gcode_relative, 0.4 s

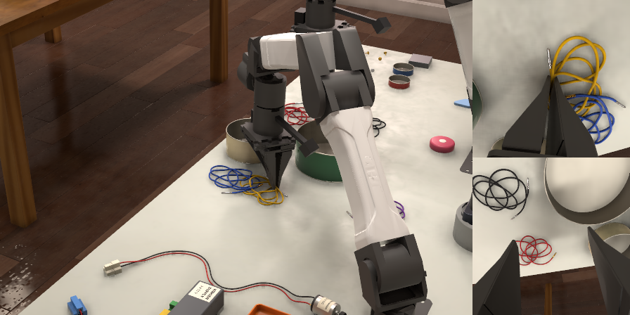R 349 -183 161, -3 0 -100, 1 100 0, 75. L 376 34 14, 1 3 -100, 63 77 3, 4. Camera -152 1158 785, 41 -76 -50, -88 -48 1

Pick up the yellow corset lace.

T2 G91 G1 X-28.2 Y3.8 Z5.3 A-0.4 B1.2 C-0.3 S0.0
